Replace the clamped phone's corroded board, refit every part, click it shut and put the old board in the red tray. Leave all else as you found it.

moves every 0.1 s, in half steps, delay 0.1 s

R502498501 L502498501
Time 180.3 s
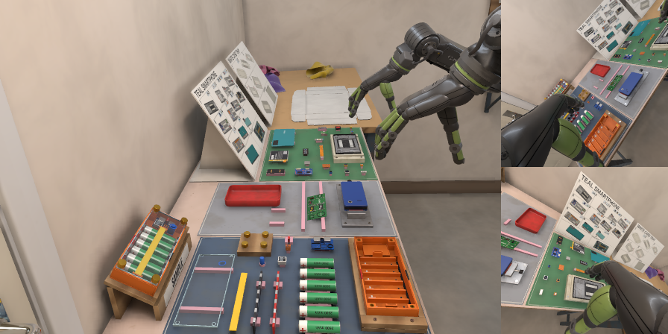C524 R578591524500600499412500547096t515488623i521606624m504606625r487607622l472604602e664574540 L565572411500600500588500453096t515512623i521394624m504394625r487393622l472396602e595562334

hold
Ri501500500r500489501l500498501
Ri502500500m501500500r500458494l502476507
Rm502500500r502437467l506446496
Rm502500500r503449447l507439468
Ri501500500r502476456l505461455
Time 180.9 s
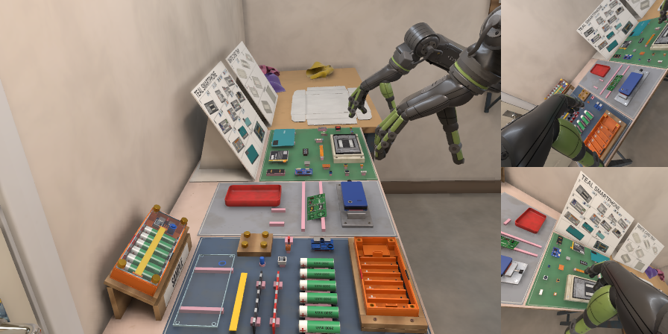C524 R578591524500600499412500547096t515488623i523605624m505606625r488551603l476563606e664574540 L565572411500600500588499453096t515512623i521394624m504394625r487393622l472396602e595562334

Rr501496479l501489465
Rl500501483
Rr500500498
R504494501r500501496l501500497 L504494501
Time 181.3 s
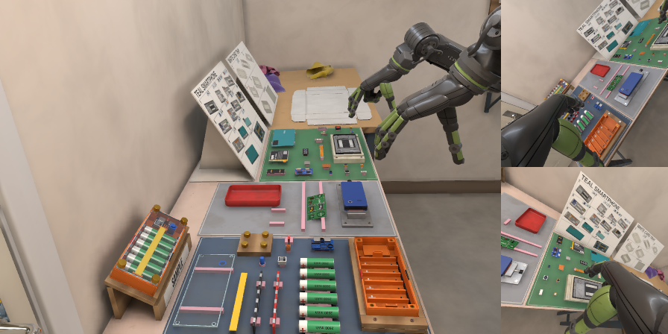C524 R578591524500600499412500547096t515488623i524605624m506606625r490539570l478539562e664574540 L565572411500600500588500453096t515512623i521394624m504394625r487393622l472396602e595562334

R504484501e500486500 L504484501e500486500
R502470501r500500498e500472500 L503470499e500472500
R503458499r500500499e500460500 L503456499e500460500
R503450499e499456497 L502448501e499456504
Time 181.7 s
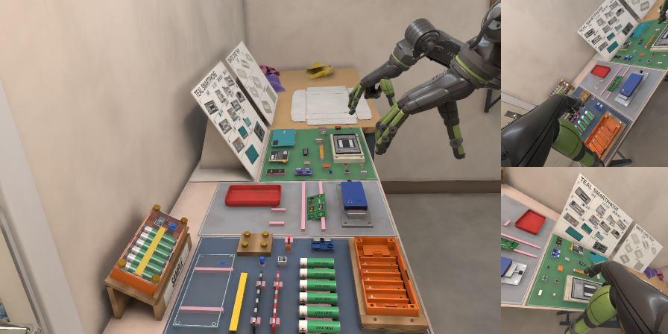C524 R578587524500600499412500547096t515488623i524605624m506606625r490540567l479539560e664569540 L565568411500600500588500453096t515512623i521394624m504394625r487393622l472396602e595557334

R502448501e499456497 L504450501e499456504
R502456501e498460499 L504458499e499460502
R503460499e500462500 L503458499e500460500
R503460499e500462500 L502458501e500460500
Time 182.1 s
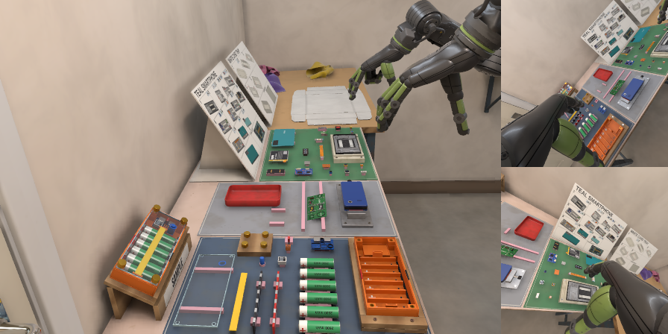C524 R578576524500600499412500548096t515488623i524605624m506606625r490540566l479539560e664559540 L565558411500600500588500453096t515512623i521394624m504394625r487393622l472396602e595547334

R504458501e500462500 L502458501e499460502
R504460501e500462500 L504460501e499462502
R504464501e500464500 L504464501e500464500
R502462501e500464500 L504462501e500464500
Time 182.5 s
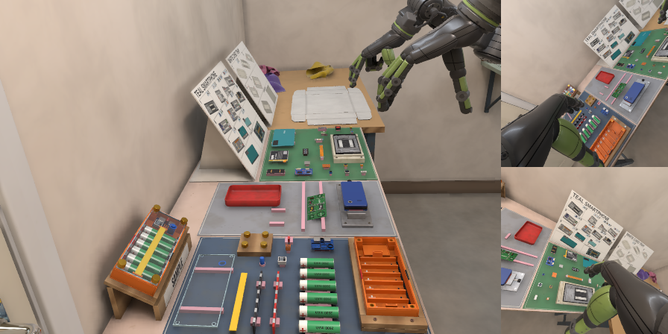C524 R578568524500600499412500547096t515488623i524605624m506606625r490540566l479539560e664551540 L565549411500600500588499453096t515512623i521394624m504394625r487393622l472396602e595539334

R502460501e498464499 L503460499e500464500
R503462499e498464499 L503460499e498464499
R503464499e499464502 L502464501e499462497
R504470501e501466503 L504470501e501464496
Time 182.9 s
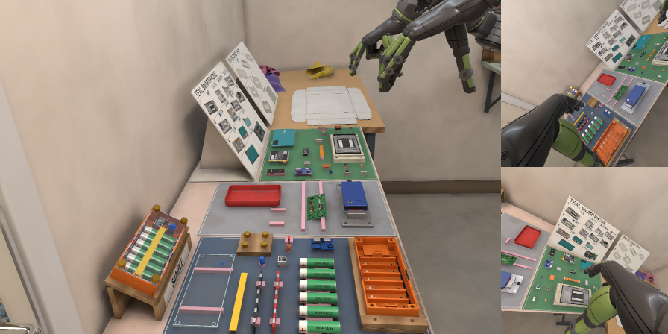C524 R578560524500600499412500547096t515488623i524605624m506606625r490540566l479539560e664543540 L565541411500600500588500453096t515512623i521394624m504394625r487393622l472396602e594530334

R504484501e501480503 L504484501e501480498
hold
hold
hold
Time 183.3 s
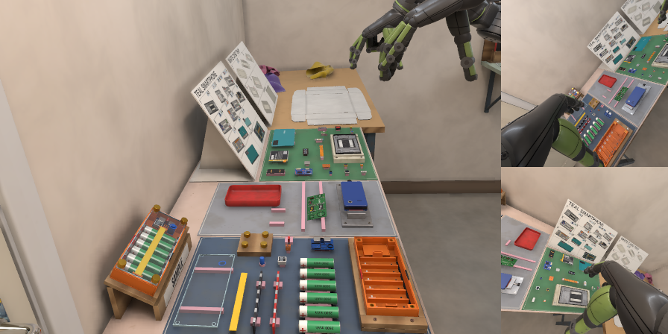C524 R578558524500600499412500547096t515488623i524605624m506606625r490540566l479539560e665540541 L565539411500600500588499453096t515512623i521394624m504394625r487393622l472396602e595528334

hold
hold
B504502505
B513509518
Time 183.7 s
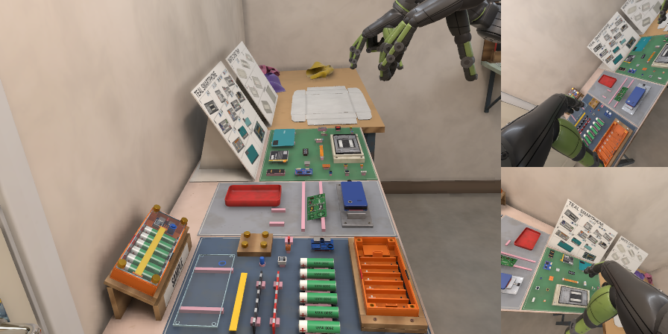C524 R578557523500600499412500547096t515488623i524605624m506606625r490540566l479539560e663540540 L565538410500600500589500454096t515512623i521394624m504394625r487393622l472396602e594528333

L498498499 B524518534
B534526549
B542532560
B546535566
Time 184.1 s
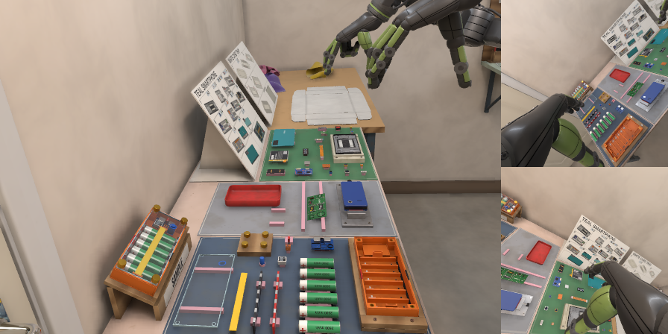C524 R548557504500600499406500534096t515488623i524605624m506606625r490540566l479539560e630540532 L551538390500600500594500466096t515512623i521394624m504394625r487393622l472396602e591528318

B545535566
B541532560
B535527551
B526520538
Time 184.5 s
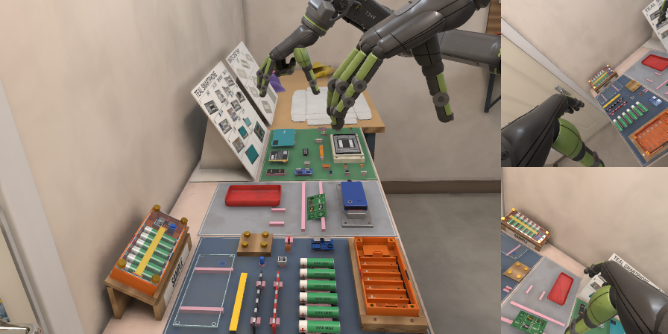C524 R511558471501600500401501517096t515488623i524605624m506606625r490540566l479539560e588540515 L535539360501600500599499484096t515512623i521394624m504394625r487393622l472396602e589528297

B514511522
hold
hold
hold
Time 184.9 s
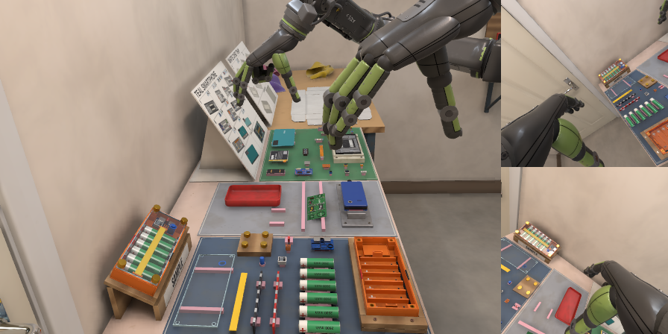C524 R506557464500600500401500513096t515488623i524605624m506606625r490540566l479539560e581540511 L535538354500600500599500488096t515512623i521394624m504394625r487393622l472396602e589527292

hold
hold
hold
hold
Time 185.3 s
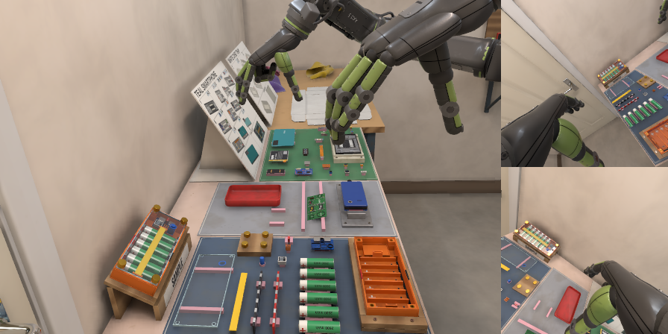C524 R506558464500600500401500513096t515488623i524605624m506606625r490540566l479539560e580540510 L534539353501600500599499488096t515512623i521394624m504394625r487393622l472396602e589528293

hold
hold
hold
R525498500t500510501i500486501m500489500
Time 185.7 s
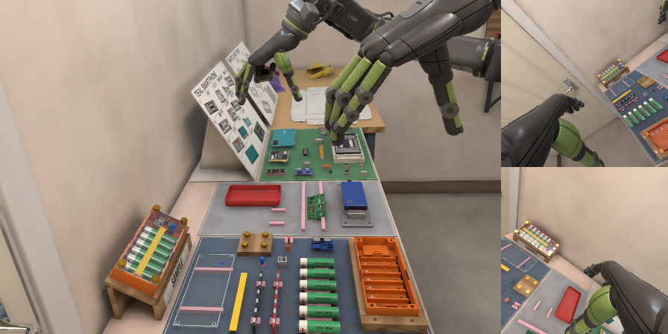C524 R506557464500600499401500513096t515488623i524605624m506606625r490540566l479539560e580540511 L534538354500600500599500488096t515512623i521394624m504394625r487393622l472396602e589528292

R552500496t500512501i500485501m500488500
R579498496t500513501i500487500m500488500
R596500495t500512500i500496500m500488500
R602512495t500506500i500495500m500495500
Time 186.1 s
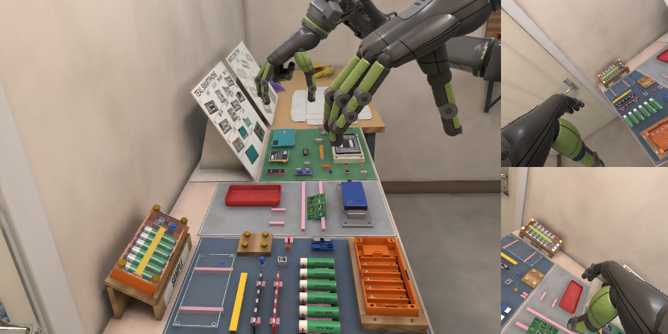C524 R521558463499600500401499513073t515503624i524590625m506592625r490540566l479539560e586541518 L534538354501600500599499488096t515512623i521394624m504394625r487393622l472396602e589528292

R595530492t500505500m500495500
R573558494t500505500i500497500l500500499
R554584496t501519499i499492500m500490499r500500497l500500498
R542594499t500506500i500496500m500497500r500500499l500500499
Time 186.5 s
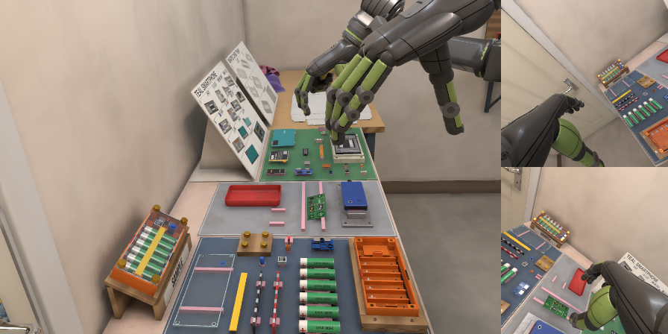C524 R537570461499600500401499513058t515512624i523584626m506585625r490540566l479539559e592547525 L534538354500600500599500488096t515512623i521394624m504394625r487393622l472396602e589528293

R539596498t500496500i500501500m501500500l500500501
R539596498m500504500r500500501l500500501
R539594498m500502500r500500501
R539590498t500498500
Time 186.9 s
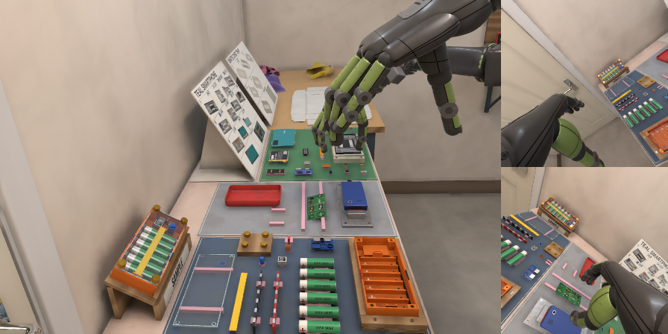C524 R545591461500600500401500513061t515509624i523585626m506585625r490540566l479539559e597557529 L534538354501600500599499488096t515512623i521394624m504394625r487393622l472396602e589528293

R534584498
R526566498
R517550499
R510540501
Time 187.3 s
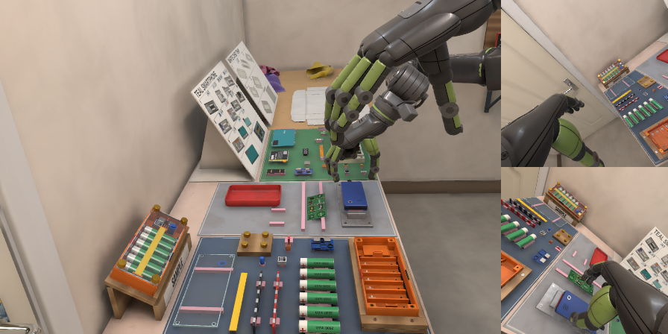C524 R551607460500600500401500513062t515508624i523585626m506585625r490540566l479539560e601565530 L534538354500600500599500488096t515512623i521394624m504394625r487393622l472396602e589528293

R506534502
R502528501
R502524501
R503514499
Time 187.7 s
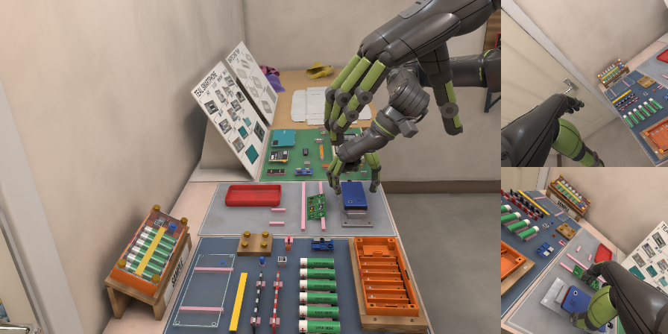C524 R551613460500600500401500513062t515508624i523585626m506585625r490540566l479539560e602568530 L534538354500600500599500488096t515512623i521394624m504394625r487393622l472396602e589528293

hold
hold
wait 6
R501496503
hold
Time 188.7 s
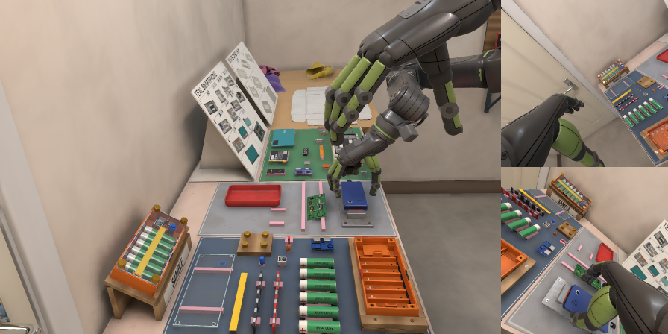C524 R551614460500600500401500513062t515508624i523585626m506585625r490540566l479539560e602569530 L534538354500600500599500488096t515512623i521394624m504394625r487393622l472396602e589528293

hold
hold
R504508501
R505518504
R505522506
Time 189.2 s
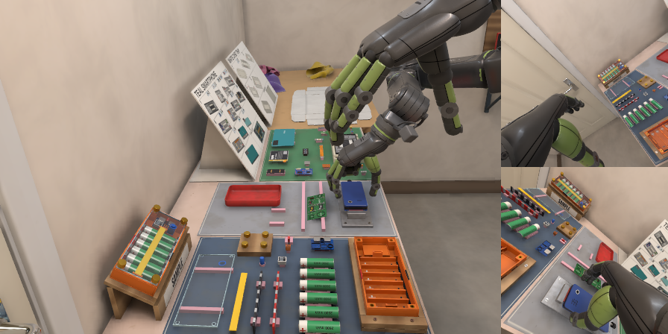C524 R551616461500600500401500513062t515508624i523585626m506585625r490540566l479539560e602569530 L534538354500600500599500488096t515512623i521394624m504394625r487393622l472396602e589528293

R503522505499500502500
R501520504
R501516503
hold
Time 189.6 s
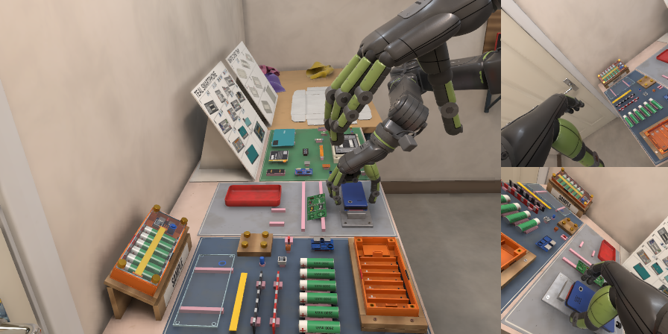C524 R551620461499600500401499513062t515508624i523585626m506585625r490540566l479539560e604571531 L534538354500600500599500488096t515512623i521394624m504394625r487393622l472396602e589528293

R502502501
hold
hold
hold
Rt500512500i500489500m500488500
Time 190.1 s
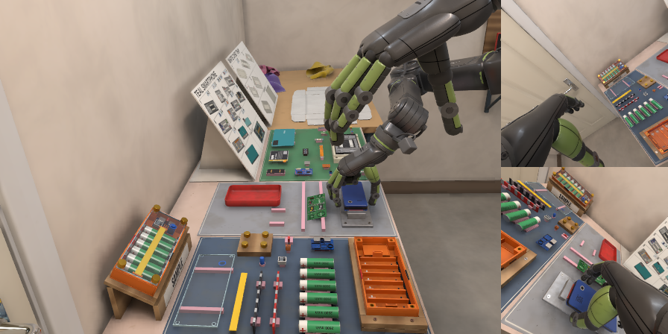C524 R551621461499600500401499513062t515508624i523585626m506585625r490540566l479539560e604572531 L534538354500600500599500488096t515512623i521394624m504394625r487393622l472396602e589528293

hold
Rt500511500i500488500m500488500
Rt500506499i500498499m500498499
Rt502523495i499491498m500491497r500501498l500500498
Rt503538488i498484496m499484494r500500497l501500497
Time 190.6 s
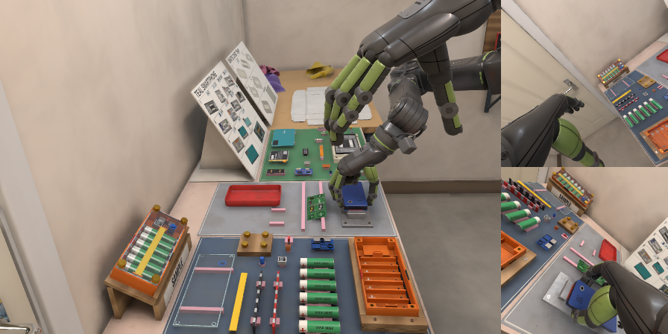C524 R551621461499600500401499513048t515514625i524577626m506577626r490540566l479539560e604572531 L534538354501600500599499488096t515512623i521394624m504394625r487393622l472396602e589528293

Rt504541486i498480495m499481493
Rt504542486i498477495m499478493r500500497l501501497
Rm500477493r500500497
Rt504542485m500478493l500500498
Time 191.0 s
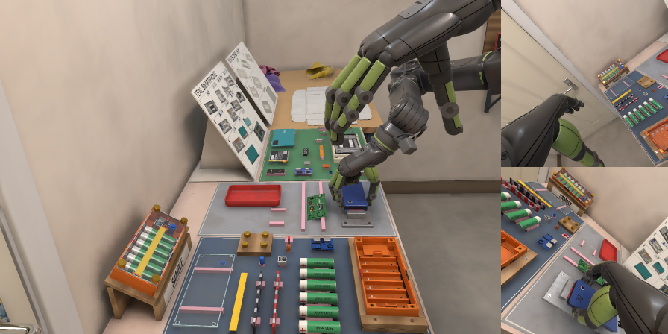C524 R552622461499600500401499513046t515517624i523577625m506577625r490540562l479540556e604572531 L534538354500600500599500488096t515512623i521394624m504394625r487393622l472396602e589528293

Rr500500497l500500498
R502492501
R502486501r500501497l500501498
R502480501
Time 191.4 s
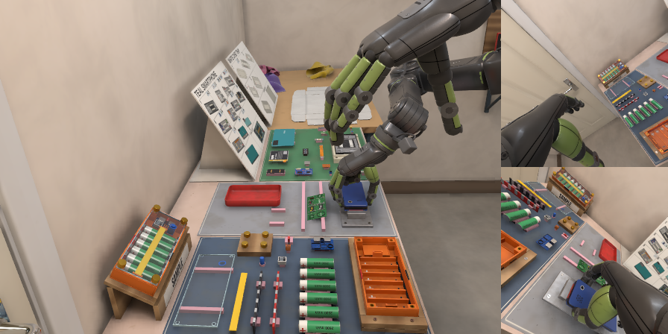C524 R551621461499600500401499513045t515517624i523577625m507577625r490540559l479540553e604571531 L534538354501600500599499488096t515512623i521394624m504394625r487393622l472396602e589528293

R502478501
R503480499r500501498l500501498
R503476499
R502478501
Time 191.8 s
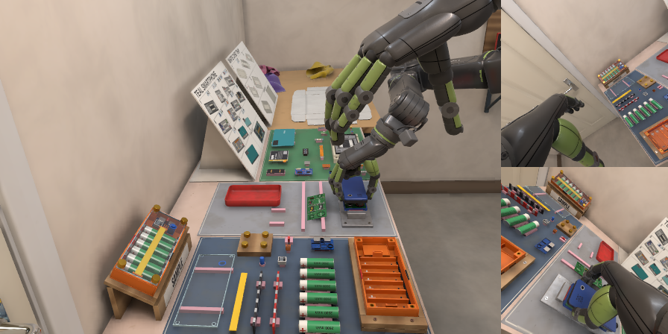C524 R551616461499600500401499513045t515517624i523577625m507577625r490541556l478541551e604569531 L534538354500600500599500488096t515512623i521394624m504394625r487393622l472396602e589528293

Rr499502499
hold
hold
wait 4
R474498496
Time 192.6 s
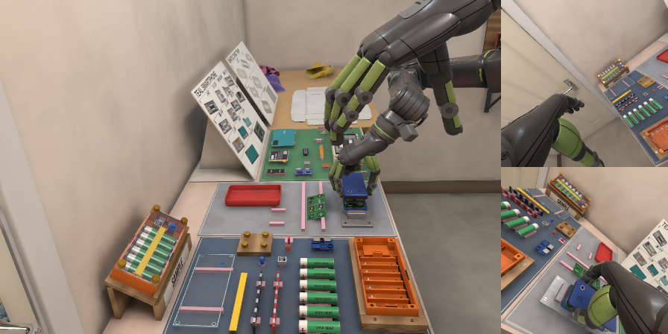C524 R551615461499600500401499513045t515517624i523577625m507577625r490543556l478542551e603569531 L534538354500600500599500488096t515512623i521394624m504394625r487393622l472396602e589528293

R444498493
R418496488
R401496487
R397498486
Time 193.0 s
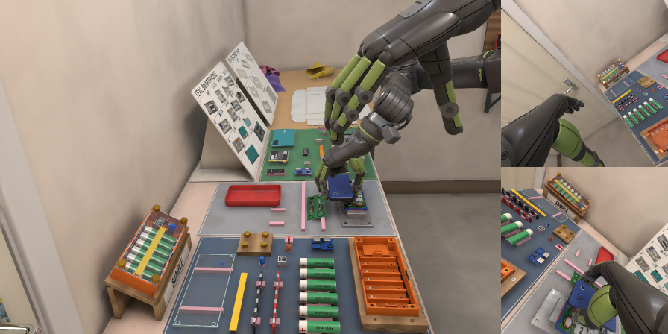C524 R537615460500600500401500513045t515517624i523577625m507577625r490543556l478542551e595569525 L534538354500600500599500488096t515512623i521394624m504394625r487393622l472396602e589528293

R397496486
R397496488
R397496488
R395496488
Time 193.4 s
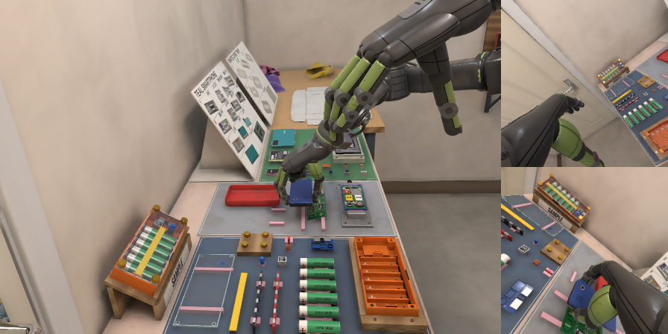C524 R514615457500600499401500513045t515517624i523577625m507577625r490543556l478542551e584568514 L534538354500600500599500488096t515512623i521394624m504394625r487393622l472396602e589528293

R395496486
R395496486501498503500
R399498487
R409510490
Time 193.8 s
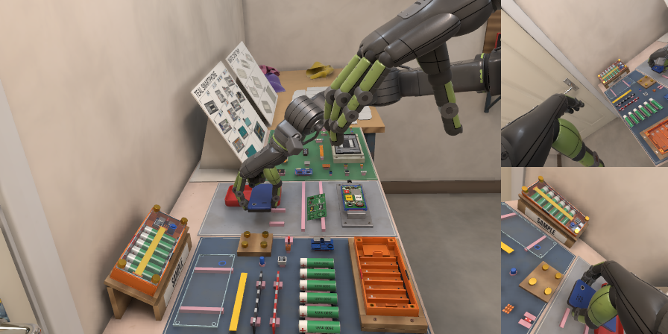C524 R491615453500600500401500512045t515517624i523577625m507577625r490543556l478542551e573567498 L534538354500600500599500488096t515512623i521394624m504394625r487393622l472396602e589528292

R423524492
R453536496
R482542498
R497538503
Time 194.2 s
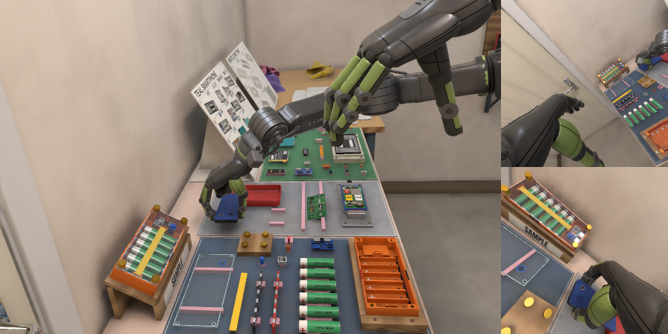C524 R477620451500600499401500512045t515517624i523577625m507577625r490543556l478542551e569567486 L534538353501600500599500488096t515512623i521394624m504394625r487393622l472396602e589528292

R501530503
R502516501
hold
hold
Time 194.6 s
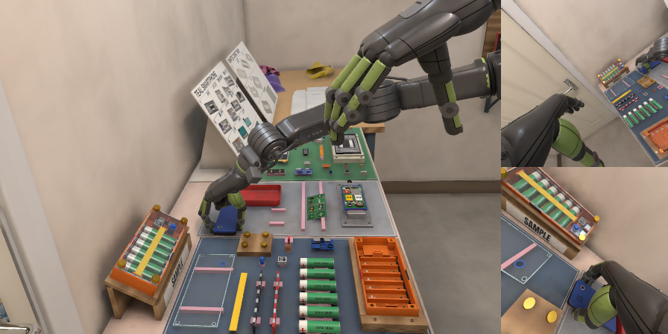C524 R476627451500600500401500512045t515517624i523577625m507577625r490543556l478542551e569571484 L534538354500600500599500488096t515512623i521394624m504394625r487393622l472396602e589528292

R504496501
hold
hold
hold
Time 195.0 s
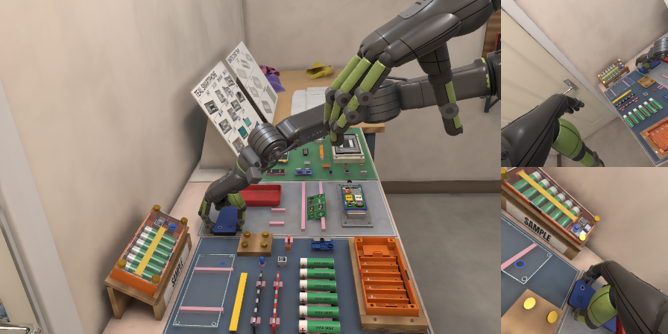C524 R476626451499600500401499512045t515517624i523577625m507577625r490543556l478542551e569571484 L534538354501600500599500488096t515512623i521394624m504394625r487393622l472396602e589528292

hold
hold
R504500501
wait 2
R501500503
hold
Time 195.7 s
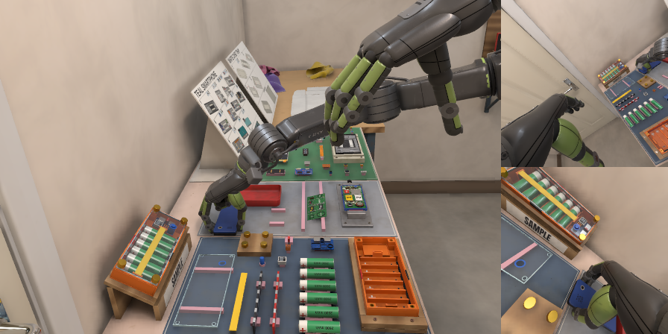C524 R476627451499600500401499512045t515517624i523577625m507577625r490543556l478542551e569571484 L534538354500600500599500488096t515512623i521394624m504394625r487393622l472396602e589528292

hold
R504502501
hold
hold
R502498501
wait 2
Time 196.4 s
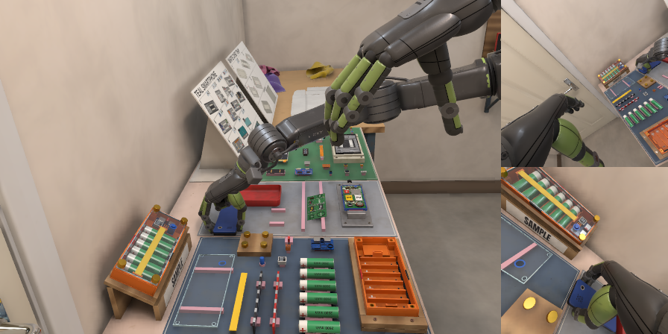C524 R476627451500600500401500512045t515517624i523577625m507577625r490543556l478542551e569571484 L534538354501600500599499488096t515512623i521394624m504394625r487393622l472396602e589528293

hold
Rt502527494i499487498m499486496
Rt500505500i500498500m500497500
Rt500498500i500502500m500502500
R503498503t500497500i500504500m500504500
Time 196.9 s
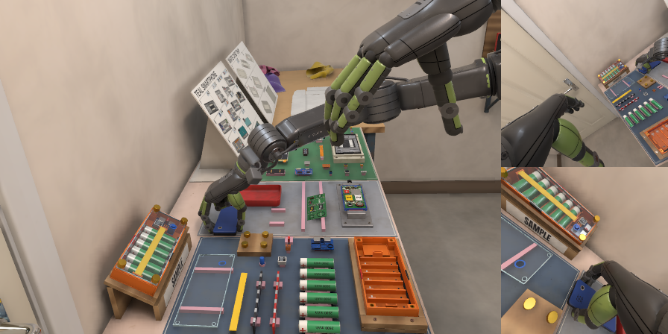C524 R476627451499600500401499512049t515514625i524578626m507578626r490543556l478542551e569571484 L534538354500600500599500488096t515512623i521394624m504394625r487393622l472396602e589528292

Rt500492499i500508500m500508500r500499501l500499501
Ri500508500m500508500r500499502
Ri500503500m500508500r500498506l500499504
Rt500501500i500499500m500505499r500499504l501499504
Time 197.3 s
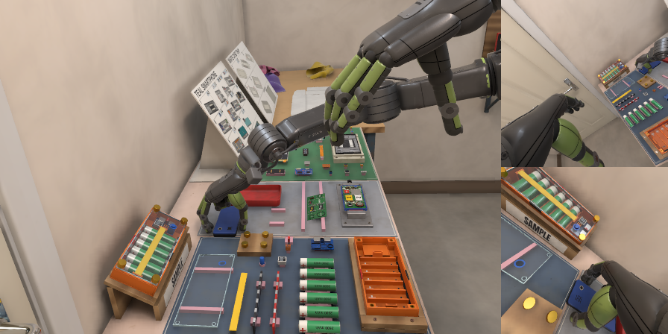C524 R476627452499600500401499512064t515507624i524586626m507586625r490542558l478541552e569571484 L534538354500600500599500488096t515512623i521394624m504394625r487393622l472396602e589528292

Ri500497500r500497504l501499506
Rm499500500r500499505
R502494501m500495501l501499504
R502484501r500501503l500500502
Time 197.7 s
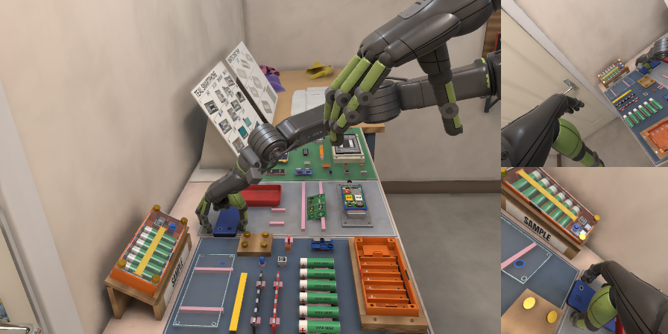C524 R476627452499600500401499512061t515509624i524583626m506588625r490540564l479539558e569571484 L534538354500600500599500488096t515512623i521394624m504394625r487393622l472396602e589528292

R502474501t500501500m500496500
R504464501r500500501
R504464501
hold
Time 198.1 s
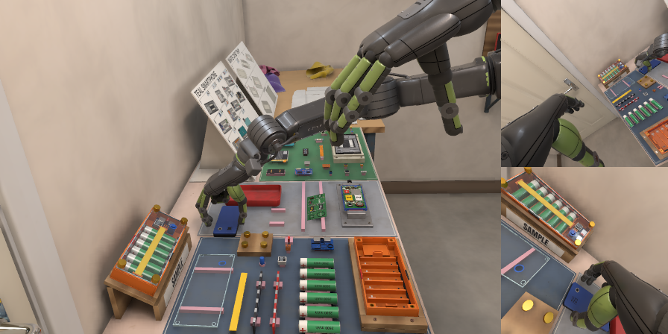C524 R476620451499600500401499512058t515510624i524583626m506584625r490540566l478539559e569568485 L534538354500600500599500488096t515512623i521394624m504394625r487393622l472396602e589528292

R501492503
hold
hold
hold
hold
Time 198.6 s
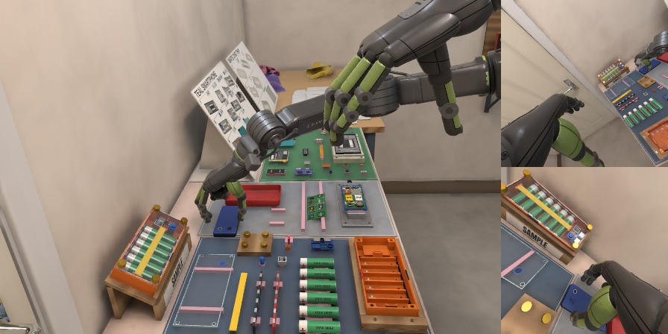C524 R476620451499600500401499512058t515510624i524583626m506583625r490540566l478539559e569567485 L534538354501600500599499488096t515512623i521394624m504394625r487393622l472396602e589528292

R505498504
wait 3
Ri500501500
Rt500496501i499505501m499492498
Rt500488501i496513501m499477486
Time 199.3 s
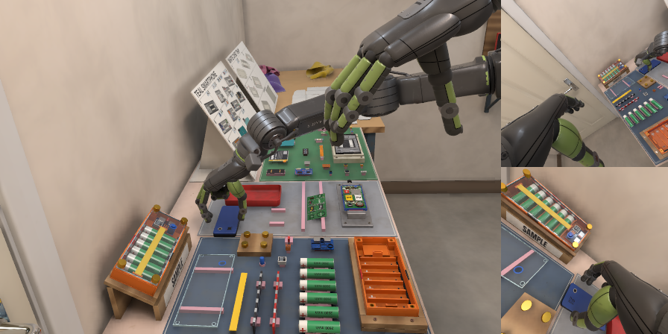C524 R476620452499600500401499512058t515510624i524583626m506583625r490540566l478539559e569567486 L534538354500600500599500488096t515512623i521394624m504394625r487393622l472396602e589528292

Rt500482500i494518499m499463463
Rt500482498i493516497m501470456
Rm501485469
hold
